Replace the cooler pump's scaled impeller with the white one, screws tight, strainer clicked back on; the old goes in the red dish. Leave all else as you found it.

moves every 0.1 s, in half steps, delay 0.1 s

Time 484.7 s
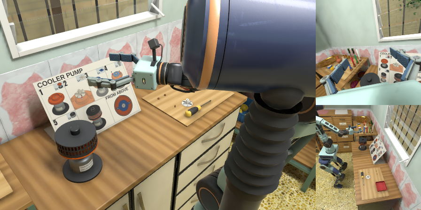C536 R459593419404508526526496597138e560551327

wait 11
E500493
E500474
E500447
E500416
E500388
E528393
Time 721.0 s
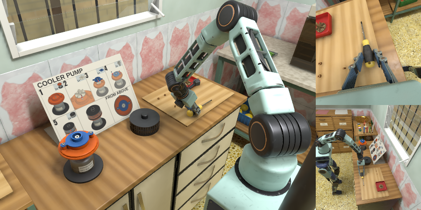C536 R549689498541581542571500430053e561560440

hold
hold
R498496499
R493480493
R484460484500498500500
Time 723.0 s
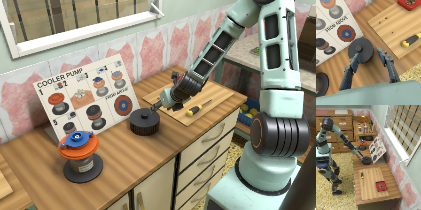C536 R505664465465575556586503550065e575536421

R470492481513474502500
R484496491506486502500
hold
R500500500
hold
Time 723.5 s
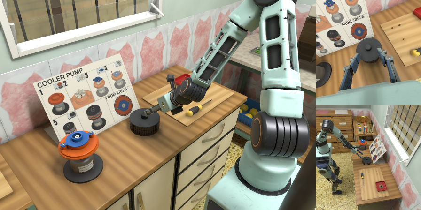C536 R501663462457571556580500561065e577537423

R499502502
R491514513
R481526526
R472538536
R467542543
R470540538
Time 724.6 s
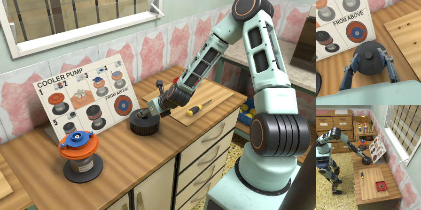C536 R491677475457571556580500560065e570554437

hold
R500500500500500500460
R500500500501500498460
R500500500500500500460
R500500500500500500460
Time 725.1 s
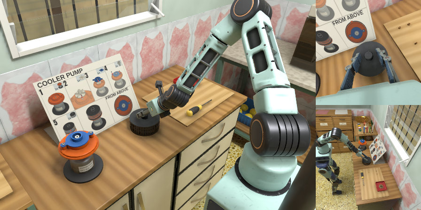C536 R491677475457571556580500560044e570554437

R500500500500500500460
R500500500500500500469
hold
hold
hold
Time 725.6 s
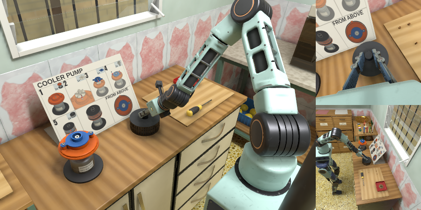C536 R491677475457571556580500560030e570554437

hold
R498478499
R493454495500498500500
R480432483498490499500
R464426472500482497500
R446426462498476496500
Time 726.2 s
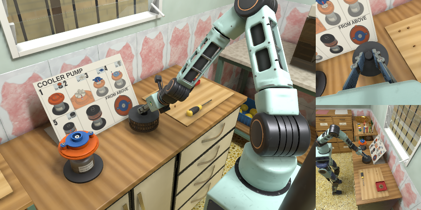C536 R488666473455572553576500564030e570542427

R438436453497472498500
R432436451498468499500
R434438451500468500500
R434440451499468502500
R433440450500468503500
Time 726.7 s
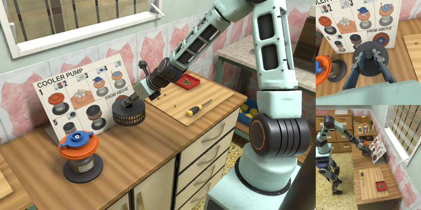C536 R471649460444573539556499583030e566531412

R436444452500470503500
R441446455502472504500
R454458467502478504500
R469472478500486503500
R484486488500492503500
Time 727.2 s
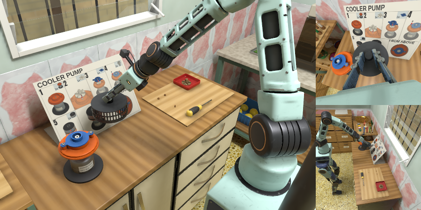C536 R457636448435571525535499594030e564527406

R495496497
hold
hold
R487494481
R470488459
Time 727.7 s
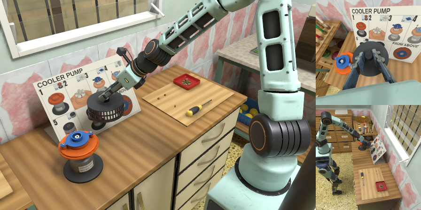C536 R455634447433571523533500595030e564527406

R455484436
R447482423
R444486416
R446492414
R447500416499500502500
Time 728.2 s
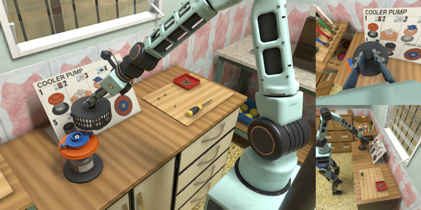C536 R443631428433571523533500595030e551523389

R454508420
R470526446
R482544470
R492552487
R498550496
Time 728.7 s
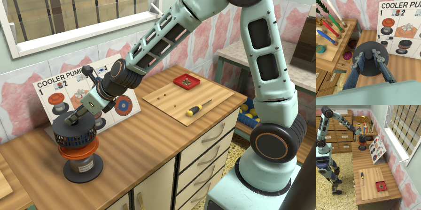C536 R434638413433571523533500594030e542527390

R501540498
R500530500
R500518500
hold
hold
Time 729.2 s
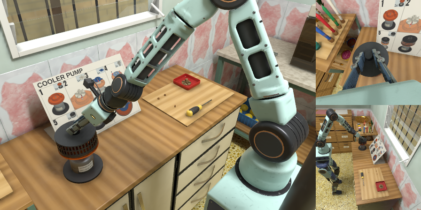C536 R434645412433570524533500594030e539530396

hold
R497514500
R497520500
R497526500
R496530499
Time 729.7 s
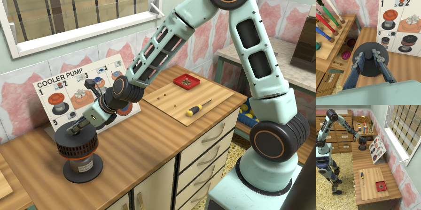C536 R435646412432569524533500594030e539531398

hold
hold
R493518500
R493510500
R493500500
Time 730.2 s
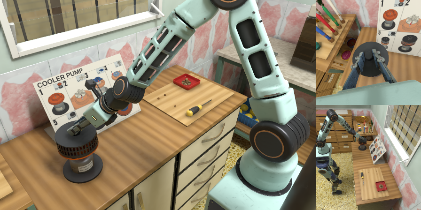C536 R435646412432570524533500594030e540530397

R493492500
R493490500
hold
hold
hold
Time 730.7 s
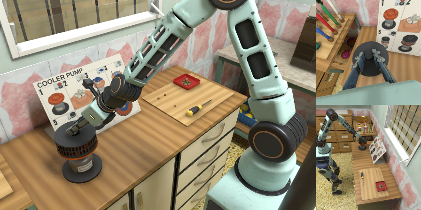C536 R434646412434571523533500594030e539530395

hold
R500494500
R502498501502500501539
hold
R503498500
